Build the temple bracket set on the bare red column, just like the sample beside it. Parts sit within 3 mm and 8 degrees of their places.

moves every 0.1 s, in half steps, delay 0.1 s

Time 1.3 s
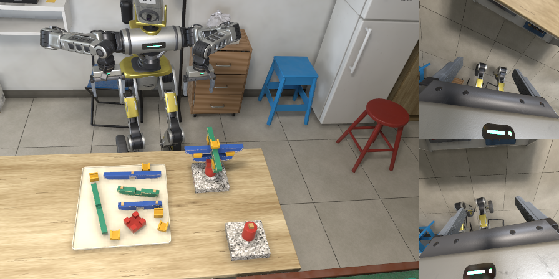C543 R414755578500600500405500468110e350712609 L511749584500600500405500468110e544705647

hold
R500496500 L500496500
R500486500e500486500 L500486500e500486500
R500474500e500472500 L500472500e500472500
R500462500e500462500 L500462500e500462500
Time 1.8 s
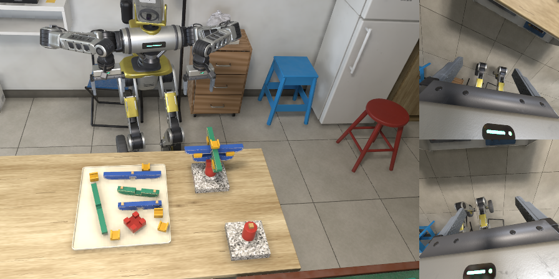C543 R414752578500600500405500468110e350711609 L511747584500600500405500468110e544704647

R500452500e500458500 L500454500e497458500
R500448500e503456500 L500448500e497456500
R500454500e500458500 L500454500e500458500
R500460500e500458500 L500460500e500458500
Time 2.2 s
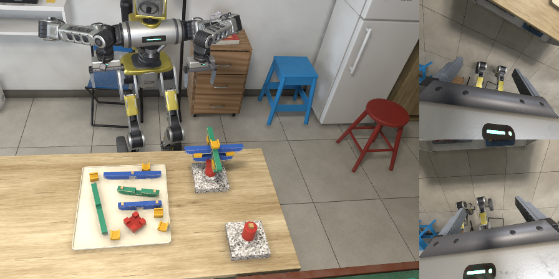C543 R414742578500600500405500468110e351702610 L511736584500600500405500468110e544695647

R500462500e500460500 L500462500e500460500
R500460500e500460500 L500460500e500460500
R500460500e500460500 L500460500e500460500
R500460500e500460500 L500460500e500460500
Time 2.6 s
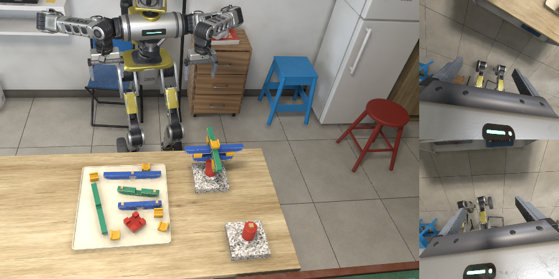C543 R414733578500600500405500468110e351693610 L511728584500600500405500468110e544686647

R500462500e500460500 L500462500e500460500
R500460500e500460500 L500460500e500460500
R500462500e500460500 L500462500e500462500
R500462500e500462500 L500462500e500462500
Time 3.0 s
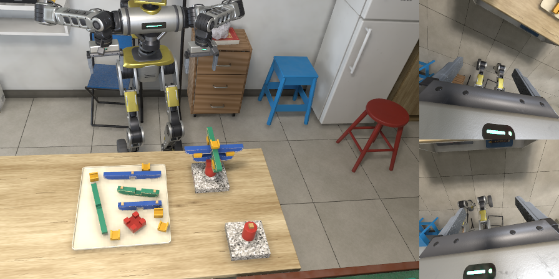C543 R414724578500600500405500468110e351684610 L511719584500600500405500468110e544677647

R500464500e500464500 L500464500e500462500
R500470500e499466499 L500470500e503464500
R500482500e499472499 L500482500e504472498
L500494500
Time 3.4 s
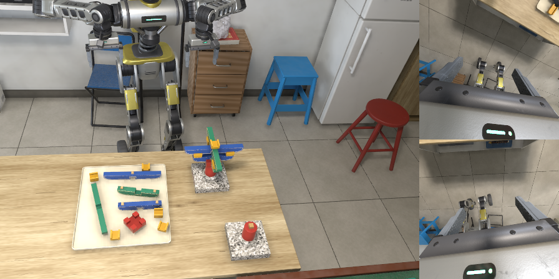C543 R414717578500600500405500468110e351676609 L511712584500600500405500468110e544669647

R500500500
hold
hold
hold
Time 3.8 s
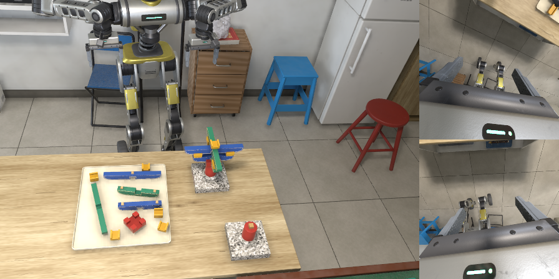C543 R414717578500600500405500468110e350674609 L511712584500600500405500468110e545668647

B502500501
B508500505
B518500512
B529501519
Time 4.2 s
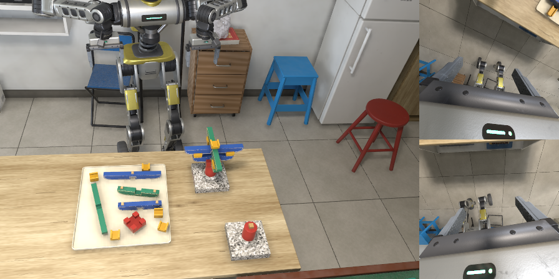C543 R416717576500600500406500467110e351674608 L512711583500600500405500467110e545668646

B539501526
B548501531
B555501536
R503500497 B560502539
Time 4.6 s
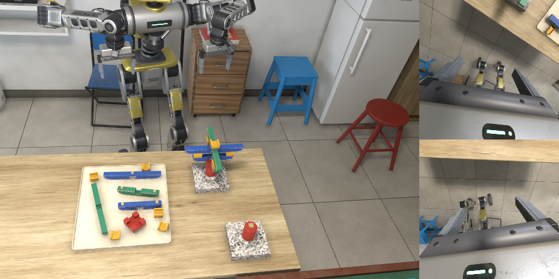C543 R432717557500600500409500459110e363674586 L527712572500600500408500460110e554668639

L503502500 B564503542
B567503544
B567503544
B565503543
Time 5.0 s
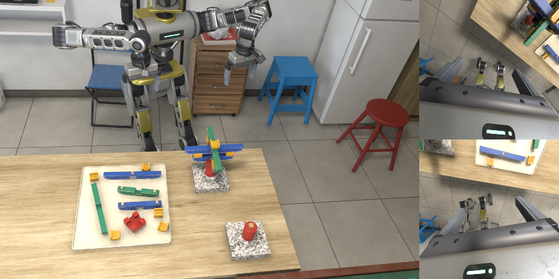C543 R460717530500600500415500448110e388674551 L553712557500600500414500448110e570668627

B562502541
B557502538
B551502534
L499498501 B543501528
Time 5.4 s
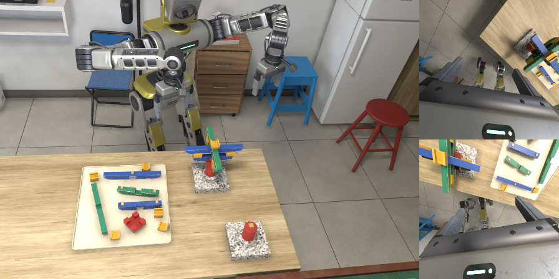C543 R489717508500600500422500438110e416674520 L578712547500600500421500438110e587668618

B533501522
R496500502 B523500516
L496498502 B513500509
L497498500 B504500501
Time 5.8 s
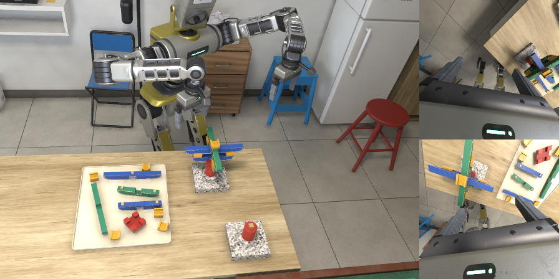C543 R506717498500600500426500433110e434674502 L592712542500600500425500433110e598668614

B500500494
B499500488
B500500483
B500500476
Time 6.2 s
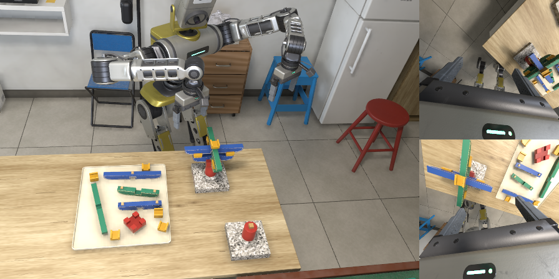C543 R502717498500600500424500435110e432674504 L590712540500600500424500435110e597668612

B500500470
R497500500 L499500499 B500500464
L499500499 B501500459
B501500453
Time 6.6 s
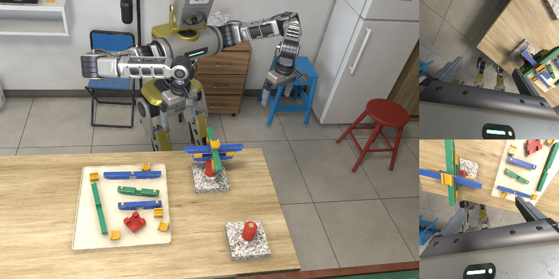C543 R491717498500600500418500443110e423674509 L582712531500600500418500443110e597668602

B500500448
B500500443
B500500438
R499500499 L499500499 B500500434
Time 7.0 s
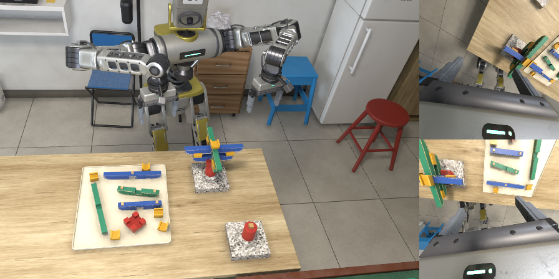C543 R472717499500600500410500457110e407675520 L567712517500600500410500457110e594668585

B500500430
B500500427
B500500424
B500500421
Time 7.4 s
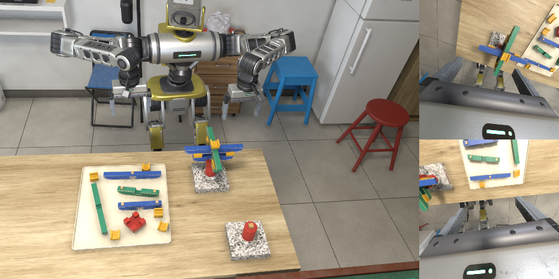C543 R447717505500600500403500477110e389675540 L544712502500600500403500477110e585668564

B500500419
R499500501 B500500418
B500500416
B500500415
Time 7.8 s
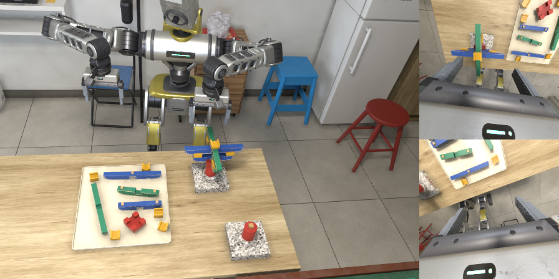C543 R422717519500600500400500502110e374675566 L515712492500600500400500502110e570668542

B500500415
B500500415
B500500416
B500500417
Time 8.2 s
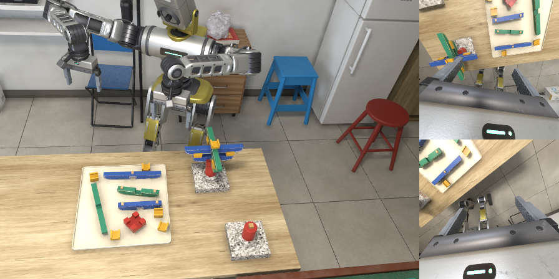C543 R400717539500600500404500527110e366675597 L483712489500600500404500528110e549668524

B500500419
B500500420
B500500423
B500500426
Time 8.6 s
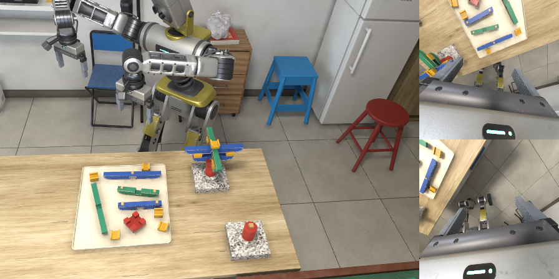C543 R384717563500600500413500550110e365675628 L452712494500600500414500550110e525668512

B500500429
B500500433
R501500499 B500500437
B500500442
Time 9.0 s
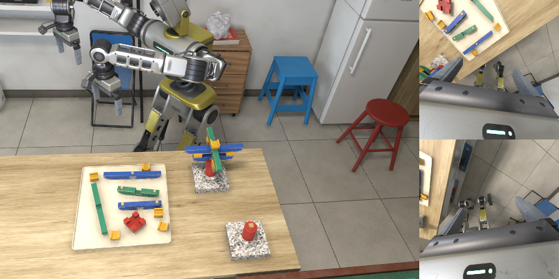C543 R376717586500600500426500567110e372675655 L428712505500600500426500567110e502668506

B500500447
B500500452
L501500499 B500500457
B500500462
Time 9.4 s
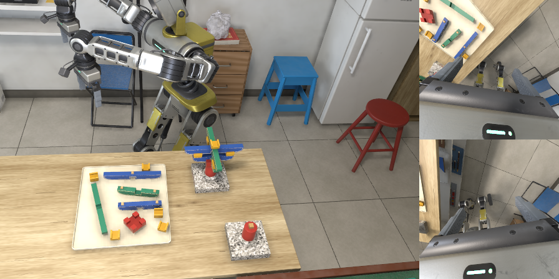C543 R373717604500600500437500578110e380675673 L412712516500600500438500578110e484668506

B500500468
B500500474
B500500480
R500500497 L501500499 B500500487
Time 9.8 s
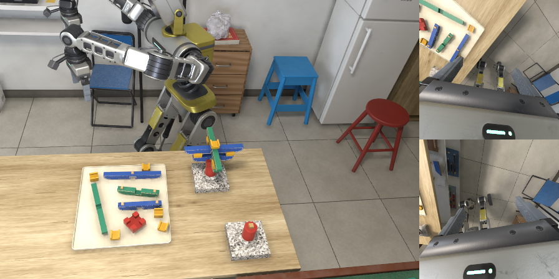C543 R373717615500600500445500583110e386675684 L403712523500600500445500584110e473668507

B500500493
hold
hold
hold
hold
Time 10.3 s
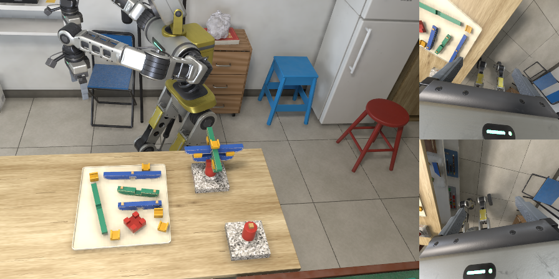C543 R373717617500600500446500584110e388675686 L402712525500600500447500585110e471668507

L497502506504498501500
L493506513510492504500
L487508520516486506500
L481510529524480509500
L477508536532474510500e508516486
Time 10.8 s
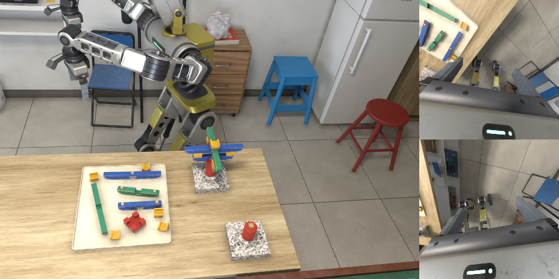C543 R373717617500600500446500584110e388675686 L400713528496600509441491580110e471670505

L475504545540468510500e509516484
L470500551549462509500e509524481
L464490551556454508500e512530478
L460478550564448504500e513532477
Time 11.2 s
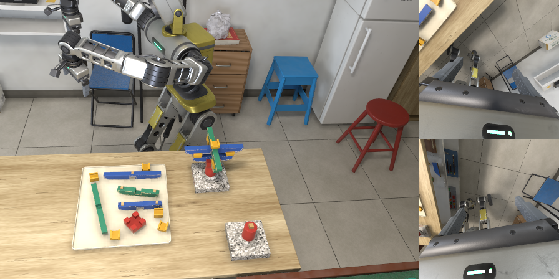C543 R373717617500600500446500584110e388674686 L395714537486593533426468559110e472673503

L457466544572442501500e516536474
L453454533580436495500e519538474
L450442516589434486500
L446430494597432480500
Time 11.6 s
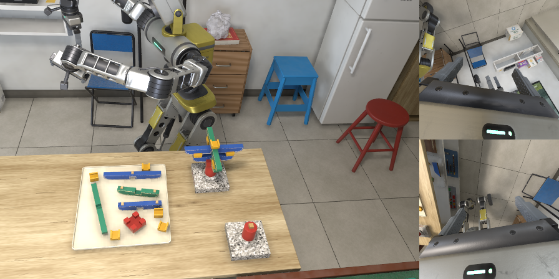C543 R373717617500600500446500584110e388675686 L385707546463566565413451500110e476681497

L446428467605430474500
L446430437612430467500
L451438406620432464500
L458454377624434462500
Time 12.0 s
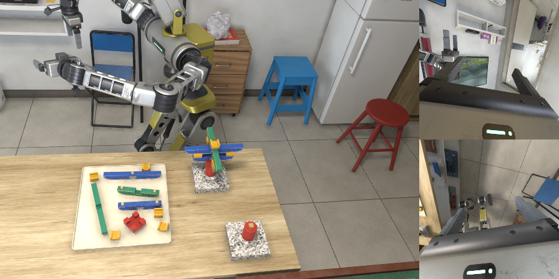C543 R373717617500600500446500584110e388675686 L373692540433521572426497432110e481690492

L468478351630436462500
L482502334634438463500
L497532323636440465500
L515562321635440469500
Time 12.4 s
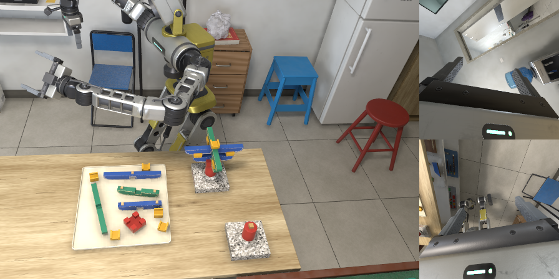C543 R373717617500600500446500584110e388675686 L366686509407490534472580447110e490699488

L534588327633438473500
L556614336629436475500e546532494
L584640344621432475500e554518495
L613658351606430473500
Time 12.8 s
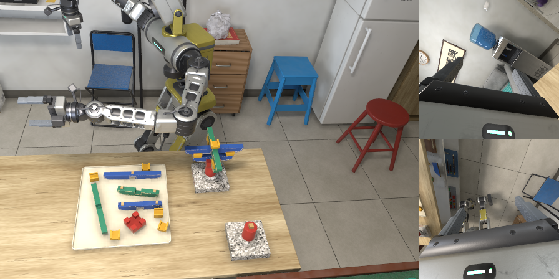C543 R373717617500600500446500584110e388675686 L373705471402504482497593536110e499707486

L638664368589432471500
L651656395575436471500
L655644423567440472500
L654628448563446473500
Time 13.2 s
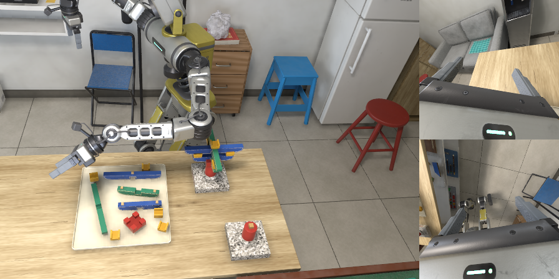C543 R373717617500600500446500584110e388675686 L402739443425547453479550584110e513710486

L646612471558450475500e548490506
L637594490553454478500
L622574503545458481500
L607562511539464484500
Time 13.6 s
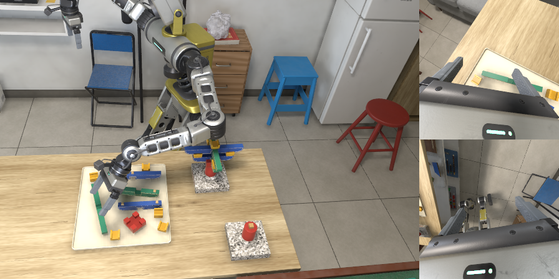C543 R373717617500600500446500584110e388675686 L434764436454578458452518586110e524709488

L590548515533470487500
L573536515526476489500
L553524513521482492500
L536516511514488494500
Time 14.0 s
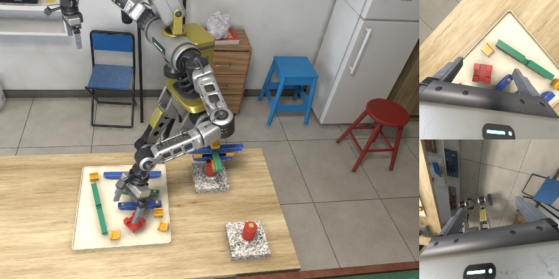C543 R373717617500600500446500584110e388675686 L454775439471591471433503574110e531709489

L519508506508494497500
hold
L500500500
hold
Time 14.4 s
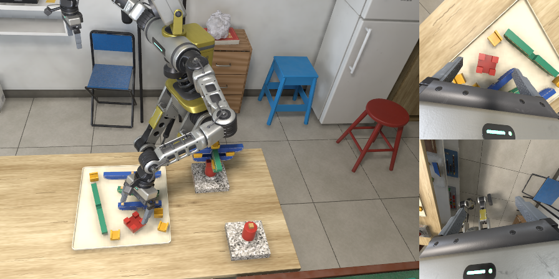C543 R373717617500600500446500584110e388675686 L459777440475594476429499570110e533709490

hold
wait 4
L500510500500498500462
L500520500
L501532501500500497500
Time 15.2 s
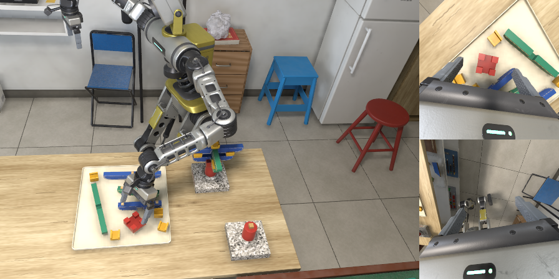C543 R373717617500600500446500584110e388675686 L459778440475594476429500570095e532709490

L501538501
L500536500
L501528499
hold
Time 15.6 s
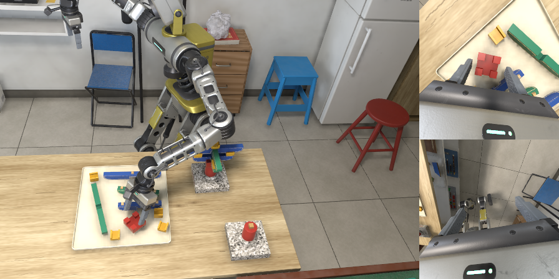C543 R373717617500600500446500584110e388675686 L459785440477594476429500570072e530711489

L500504500
hold
hold
hold
L500512500
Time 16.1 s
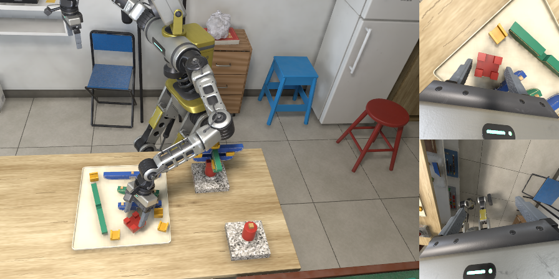C543 R373717617500600500446500584110e388675686 L459787440477594476429501570072e530711489

L501524501
L501534501
L500534500
L500528500
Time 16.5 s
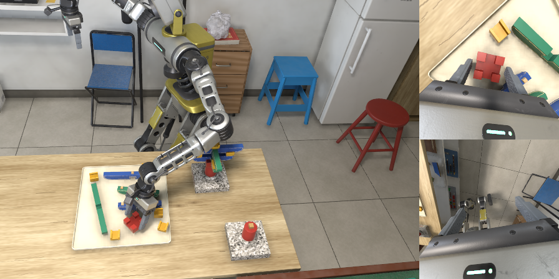C543 R373717617500600500446500584110e388675686 L459792441477594476429500570072e529712489

L500520500
L500512500
hold
hold
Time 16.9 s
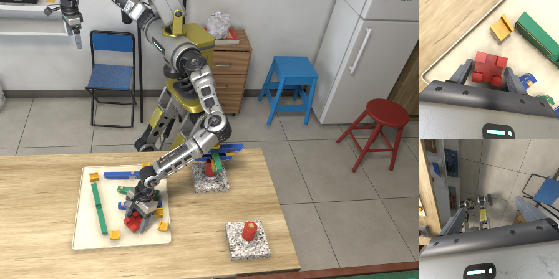C543 R373717617500600500446500584110e388675686 L459796440477594476429500570072e527714489

L501498501500498500460
L500498500500498500460
L500500500500500500460
L500500500500500500490
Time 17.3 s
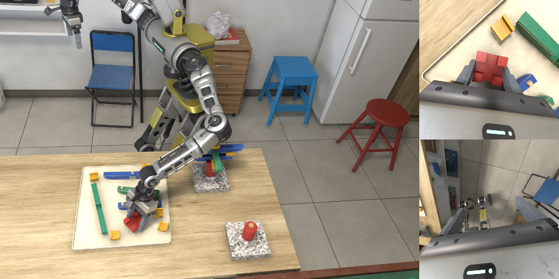C543 R373717617500600500446500584110e388675686 L459796440477594475428501570057e528714489

L500500500500500500490
L500500500500500500490
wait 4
L500484500
L507466498
L535452497500494500500
L566446493500488500500
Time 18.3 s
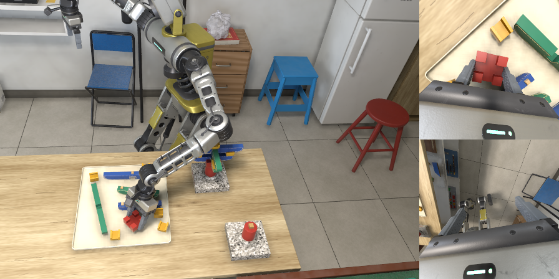C543 R372717617500600500446500584110e388675686 L460793440477594475428501570057e529713489

L590448491500480500500
L602454490500474500500
L606458489500470500500
L606462489500470500500
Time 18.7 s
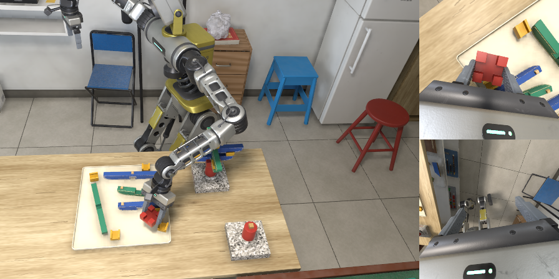C543 R373717617500600500446500584110e388675686 L478782439480594472419501559057e543706495

L607464490500470500500e558478540
L609466491500468500500e554482542
L610466490500468500500e548484542
L609468488500468500500
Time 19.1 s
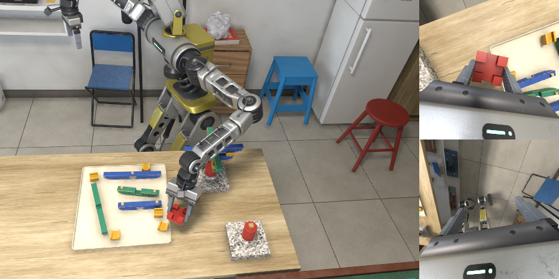C543 R373717617500600500446500584110e388675686 L501774436487594468408501539057e556701503

L610470490501470499500
L610470490501470499500
L610474490500470500500
L611476488500468500500
